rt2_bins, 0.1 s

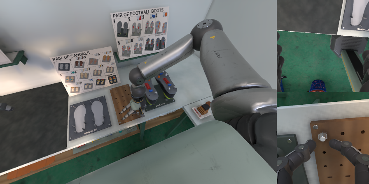R 408 -132 43, 0 1 -100, 1 100 1, 20, tips 0 -20 145, 23 103 129, 0 18 146, -23 103 129. L 453 425 332, 0 0 -100, 0 -100 0, 126, tips 0 76 145, 23 -74 147, 0 -74 147, -23 -74 147. Base. Head -21 53. Camera 124 -25 660, 56 -22 -80, -36 -93 0

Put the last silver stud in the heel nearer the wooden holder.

0 128 128 123 128 128 128 214 128 128 128 128 128 128 128 128 128 128 128 128 128 128 128 128 128 128 0 128 128 128 128 128 128 128 128 128 128 128 128 128 128 128 128 128
